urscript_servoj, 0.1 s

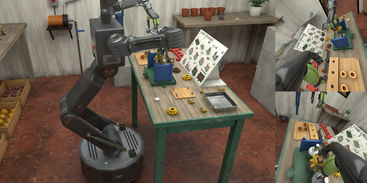R joints 109 39 -106 125 80 -44 49, 375 -9 972, -13 12 -98, 68 74 0, 29, tips 15 24 124, 24 69 126, 6 69 125, -11 43 56, -22 42 50. L joints 114 75 -97 96 122 -77 -40, 439 339 1060, -1 0 -100, -47 88 0, 45, tips 15 -17 124, 24 -77 125, 6 -77 125, -10 -40 66, -21 -39 60. Torso joints 380. Base. Camera -231 -1501 1615, 25 83 -50, 96 -29 0
servoj([1.9049, 0.6797, -1.8532, 2.1881, 1.3987, -0.7725, 0.8613]) # right
rq_move(177) # right
set_thumb([0.015, 0.024, 0.124]) # right
set_index([0.024, 0.069, 0.126]) # right
set_middle([0.006, 0.069, 0.125]) # right
set_ring([-0.011, 0.043, 0.056]) # right
set_little([-0.022, 0.042, 0.050]) # right
servoj([1.9913, 1.3097, -1.6998, 1.6676, 2.1278, -1.3474, -0.7023]) # left
rq_move(136) # left
set_thumb([0.015, -0.017, 0.124]) # left
set_index([0.024, -0.077, 0.125]) # left
set_middle([0.006, -0.077, 0.125]) # left
set_ring([-0.010, -0.040, 0.066]) # left
set_little([-0.021, -0.039, 0.060]) # left
set_torso([0.380])
set_base([0.000, 0.000, 0.0000])

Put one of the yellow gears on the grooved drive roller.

servoj([1.8928, 0.6799, -1.8587, 2.1872, 1.3803, -0.7676, 0.8655]) # right
rq_move(216) # right
set_thumb([0.018, 0.056, 0.113]) # right
set_index([0.022, 0.052, 0.121]) # right
set_middle([0.005, 0.053, 0.119]) # right
set_ring([-0.011, 0.043, 0.055]) # right
set_little([-0.021, 0.041, 0.051]) # right
rq_move(135) # left
set_thumb([0.015, -0.018, 0.124]) # left
set_base([0.000, 0.000, -0.0003])
